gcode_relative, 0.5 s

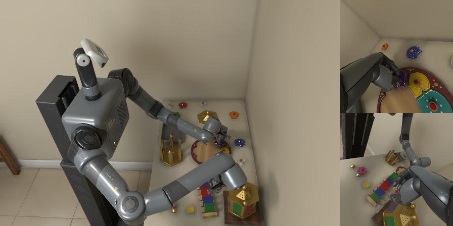R 562 -140 1006, 0 0 -100, -50 87 0, 21, tips 17 28 124, 25 66 125, 6 65 124, -13 40 66. L 556 279 827, -6 -3 -100, -33 -94 5, 5, tips 18 -39 121, 25 -60 124, 6 -60 123, -13 -42 57. Base. Camera 590 -847 2050, -19 72 -67, 98 20 -6

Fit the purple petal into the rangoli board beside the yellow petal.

T1 G91 G1 X0.0 Y0.0 Z0.0 A0.0 B0.0 C0.0 S21.5
T2 G91 G1 X0.5 Y0.1 Z-9.5 A0.3 B0.0 C-0.1 S0.0
